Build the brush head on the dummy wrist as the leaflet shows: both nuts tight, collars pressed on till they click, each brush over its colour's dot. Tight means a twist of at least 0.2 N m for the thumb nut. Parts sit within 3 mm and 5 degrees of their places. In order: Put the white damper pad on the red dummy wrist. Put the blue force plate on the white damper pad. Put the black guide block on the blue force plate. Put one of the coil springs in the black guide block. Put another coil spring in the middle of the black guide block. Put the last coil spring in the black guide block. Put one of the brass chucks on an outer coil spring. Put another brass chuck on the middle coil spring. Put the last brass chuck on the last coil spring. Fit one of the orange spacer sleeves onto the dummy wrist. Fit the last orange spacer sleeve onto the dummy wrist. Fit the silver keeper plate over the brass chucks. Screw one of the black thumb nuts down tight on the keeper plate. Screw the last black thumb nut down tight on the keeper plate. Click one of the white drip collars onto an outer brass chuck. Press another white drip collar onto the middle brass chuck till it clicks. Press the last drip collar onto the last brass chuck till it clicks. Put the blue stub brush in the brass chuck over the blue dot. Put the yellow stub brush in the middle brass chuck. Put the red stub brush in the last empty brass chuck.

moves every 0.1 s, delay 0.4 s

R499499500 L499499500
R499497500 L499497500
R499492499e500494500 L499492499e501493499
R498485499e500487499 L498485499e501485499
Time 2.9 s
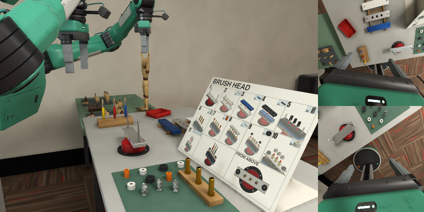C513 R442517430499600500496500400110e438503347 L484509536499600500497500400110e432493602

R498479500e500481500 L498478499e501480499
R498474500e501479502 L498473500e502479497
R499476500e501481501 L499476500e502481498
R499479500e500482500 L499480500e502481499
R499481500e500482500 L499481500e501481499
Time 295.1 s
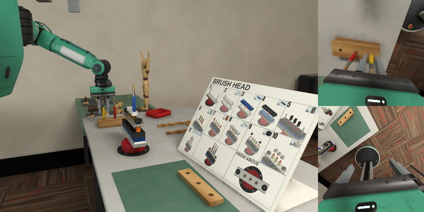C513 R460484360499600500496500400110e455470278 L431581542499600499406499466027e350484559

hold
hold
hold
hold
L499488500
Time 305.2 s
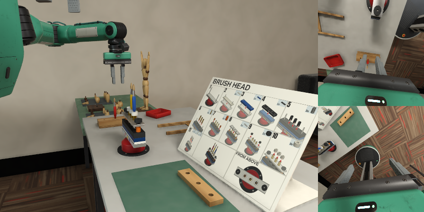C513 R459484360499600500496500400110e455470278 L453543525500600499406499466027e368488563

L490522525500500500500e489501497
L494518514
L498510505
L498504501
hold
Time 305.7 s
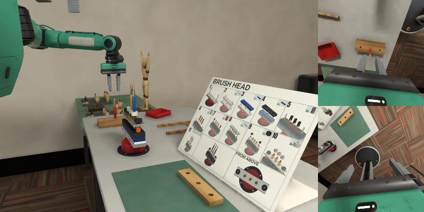C513 R459484360499600500496500400110e455470278 L445555545500600499406499465027e355490560

hold
hold
hold
hold
hold
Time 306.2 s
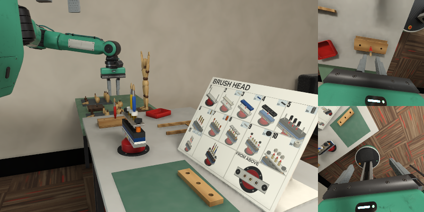C513 R460484360499600500496500400110e455470278 L444559548500600499406499465027e353490560

hold
hold
L499499498
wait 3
L500509499
L500520500501501500500
L500529500
L500533499e509499503
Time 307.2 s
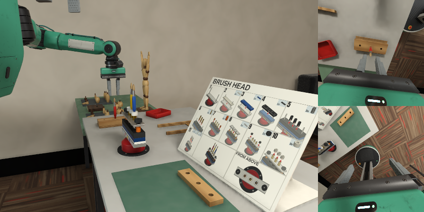C513 R460484360499600500496500400110e455470278 L444559547500600499406499465027e353490560

L500531499e511500503
L499526499e512501502
L499520499
L499513499
L498506500
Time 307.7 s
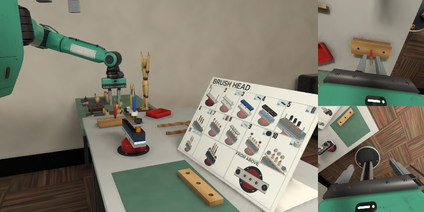C513 R460484360499600500496500400110e455470278 L445574547499600500406499466027e358489561

L499501499
hold
L499499499500500500473
hold
hold
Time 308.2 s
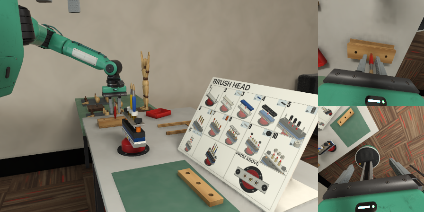C513 R460484360499600500496500400110e455470278 L444581548499600500406499466027e360489562

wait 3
L499487499
L499476498
L501469493499500499500
L504467485497500499500
L509466472496500499500e502503501
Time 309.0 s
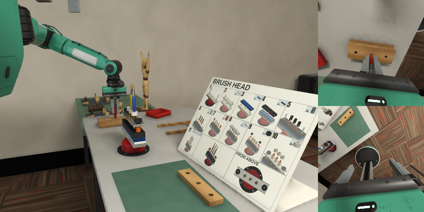C513 R460484360499600500496500400110e455470278 L444580547499600499406499466012e360489561

L513468460495500498500e512504502
L515471454494500498500e520502503
L516472452494500498500e525499504
L516473451494500498500e529497504
L516475450493500498500e531495504
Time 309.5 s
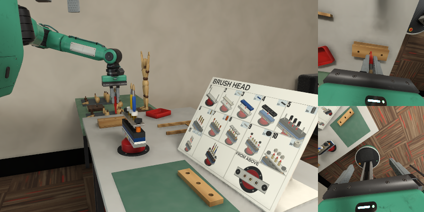C513 R459484360499600500496500400110e455470278 L447564539501600495406500466012e359490561

L517476450493500498500e534495503
L517476450494500498500
L517476450494500498500
L516478450494500498500
L516481450494500498500
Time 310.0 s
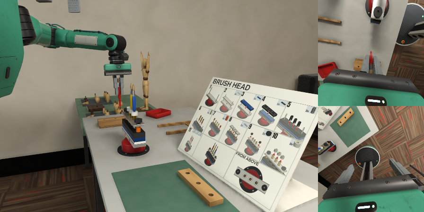C513 R460484360499600500496500400110e455470278 L456551516504599486406499466012e370488563

L515486452494500498500
L511497465495500498500
L506506479
L502506492498500499500
L500503497
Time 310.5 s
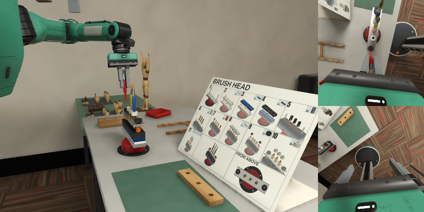C513 R460484360499600500496500400110e455470278 L466540490508597476406499466012e391483563

hold
hold
hold
hold
hold
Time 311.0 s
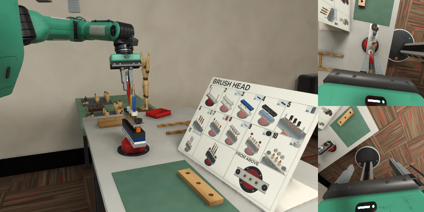C513 R460484360499600500496500400110e455470278 L470541480509595471406499466012e400481562

hold
hold
hold
L498499500
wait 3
L499502499
L499505498
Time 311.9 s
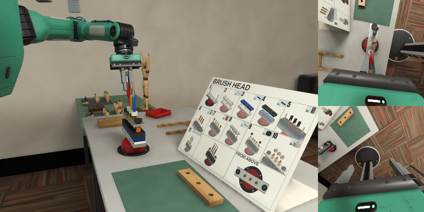C513 R460484360499600500496500400110e455470278 L470541480510595471406499466012e400482562

L499505499
L499503499
L498502500
L498501500
L498500501
L499500501
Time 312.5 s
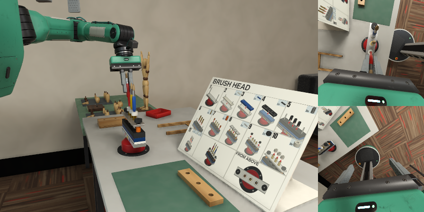C513 R460484360499600500496500400110e455470278 L470543480509595471406499466012e400482562

L499500499504499501500
L500500495509500503500
L502500492514500505500
L503501490516500505500e546485486
L501500493511500503500
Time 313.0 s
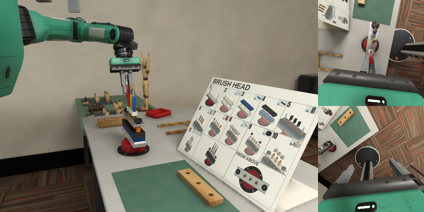C513 R460484360499600500496500400110e455470278 L469544481510595471406499466012e399482562

hold
hold
hold
L500500498503500501500
L501502496507500502500
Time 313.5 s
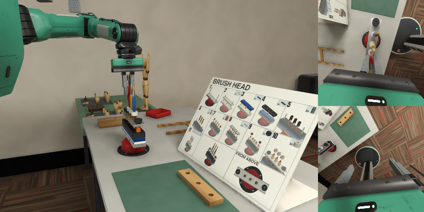C513 R460484360499600500496500400110e455470278 L471545477502600491406499466012e416477558

L501508495507500502500
L500513496504500502500
L498513499
L498510500
hold
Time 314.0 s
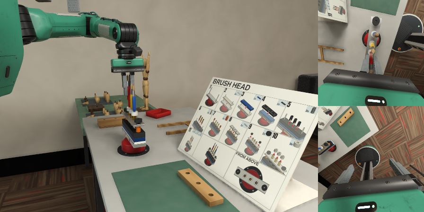C513 R459484360499600500496500400110e455470278 L471545477501600496406499466012e420476556

L499501499
hold
hold
L499500499499500500515
hold
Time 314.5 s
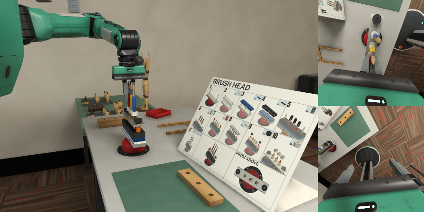C513 R459484360499600500496500400110e455470278 L471551477499600500406499466012e424477554

hold
hold
hold
hold
hold
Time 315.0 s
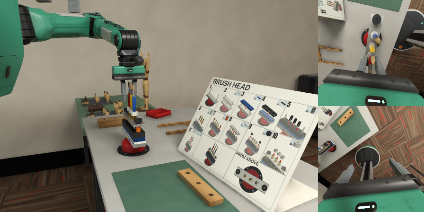C513 R460484360499600500496500400110e455470278 L471551476499600499406499466027e424477554

hold
hold
hold
L499488499
L499475499
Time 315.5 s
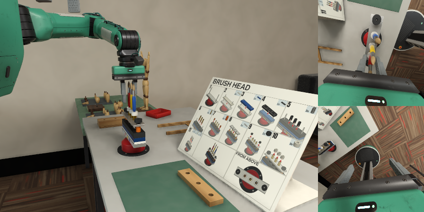C513 R460484360499600500496500400110e455470278 L471551476499600499406499466027e424477554

L498464499
L498459499e497486500
L498457500e498484498
L498457501501500500540
L496459509501500500540
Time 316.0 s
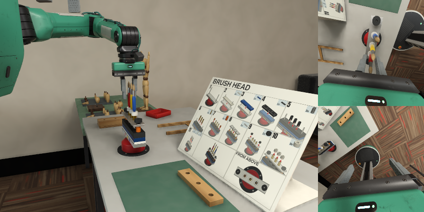C513 R460484360499600500496500400110e455470278 L471546476499600499406499466027e423476555

L492462519500500500540
L488470532500500500540
L485478542500500500537
L484483548
L484487548
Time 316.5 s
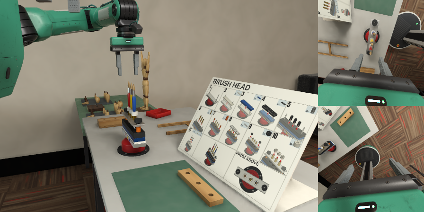C513 R460484360499600500496500400110e455470278 L470525478499600500406499466059e419470555

L485491547
L486496545
L489504533
L493510520
L496508508
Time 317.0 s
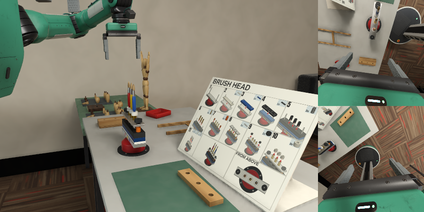C513 R459484360499600500496500400110e455470278 L462513502500600499406499466110e393480563

hold
L499499499501500499500
hold
hold
hold
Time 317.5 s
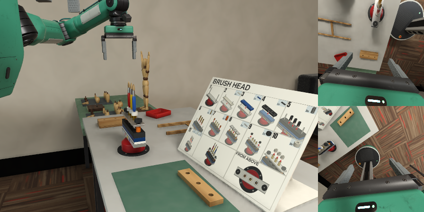C513 R460484360499600500496500400110e455470278 L458515515500600499406499466110e384485564

hold
hold
hold
hold
hold
